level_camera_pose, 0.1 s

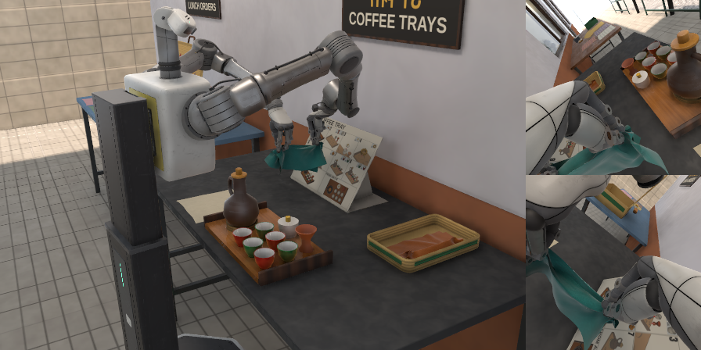R 180 595 1893, 1 100 0, -46 0 89, 0, tips 18 45 135, 26 53 135, 7 55 136, -11 47 60. L 41 595 1823, 0 100 0, -46 0 89, 0, tips 17 -41 135, 25 -54 135, 4 -51 134, -11 -47 60. Base. Camera 828, -1 36 93, 100 4 0
R545649723501600500454500589000t500500500i500500500m500500500r500500500 L510649706500600500454500589000t500500500i500500500m500500500r500500500 B500500500

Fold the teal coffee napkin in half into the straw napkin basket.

R545649723501600500454501589000t502519493i497491496m498489494r500499500 L510649706501600500454500589000t503474490i497510496m501508495 B497442500
